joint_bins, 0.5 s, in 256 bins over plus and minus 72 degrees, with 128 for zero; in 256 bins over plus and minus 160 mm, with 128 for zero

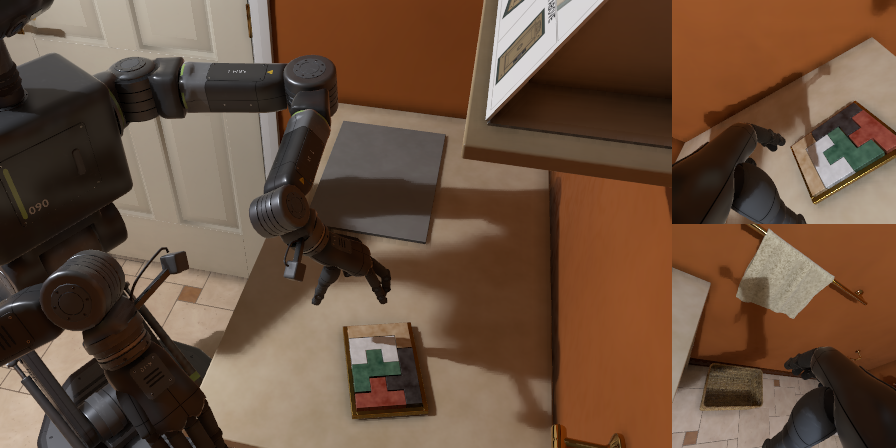R joints 90 29 -64 85 -124 91 -132, 597 -139 258, 0 0 -100, 100 0 0, 96, tips 15 -12 123, 21 106 124, 4 106 125, -13 107 122, -28 104 102. L joints 96 41 -98 102 55 -95 106, 538 237 122, 2 1 -100, -70 -71 -3, 96, tips 15 11 124, 24 -104 125, 6 -105 126, -10 -40 66, -22 -39 60. Torso joints 291. Base. Camera 984 -307 970, -48 54 -69, 75 66 0

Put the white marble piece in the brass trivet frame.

128 128 128 128 128 128 128 255 128 128 128 128 128 128 128 128 128 128 128 128 128 128 128 131 131 131 136 131 121 130 255 128 128 128 128 128 128 128 128 128 128 128 128 128 128 128 128 128 128 128
